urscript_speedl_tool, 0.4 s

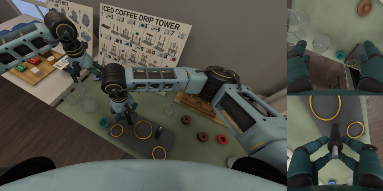R -81 462 201, 0 100 0, -76 0 -65, 25, tips 18 -21 131, 19 21 131, -19 9 127, -19 -7 127. L -239 395 341, 0 100 0, 100 0 0, 112, tips 19 66 131, 19 -66 131, -19 -66 131, -19 66 131. Base. Head 0 58. Camera 1336, 0 85 53, 100 0 0

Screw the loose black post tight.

speedl(in_tool([0.016, 0.036, 0.000, 0.01, 0.01, -2.20]), a=5) # right
rq_move(183) # right
set_thumb([0.000, -0.001, 0.001]) # right
set_index([0.000, 0.004, 0.000]) # right
set_middle([0.000, 0.022, 0.008]) # right
set_ring([0.000, -0.024, 0.008]) # right
speedl(in_tool([0.000, 0.000, 0.000, 0.00, 0.00, 0.00]), a=5) # left
rq_move(0) # left
set_thumb([0.000, 0.000, 0.000]) # left
set_index([0.000, 0.000, 0.000]) # left
set_middle([0.000, 0.000, 0.000]) # left
set_ring([0.000, 0.000, 0.000]) # left
set_base([0.000, 0.000, 0.000])
set_head([0.00, 0.00])
